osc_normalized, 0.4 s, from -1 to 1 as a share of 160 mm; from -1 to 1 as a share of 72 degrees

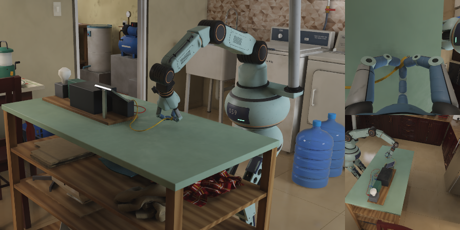R 519 43 39, -46 -25 -85, -78 56 26, 10, tips 0 -14 132, 10 5 131, -12 8 133. Base. Camera 1652 1353 565, -63 -73 -28, -76 65 3

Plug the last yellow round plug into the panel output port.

[0.017, 0.010, 0.025, 0.000, 0.000, 0.000, 1.00, 0.000, 0.000, 0.000, 0.000, 0.000, 0.000, 0.000, 0.000, 0.000, 0.000, 0.000, 0.000]
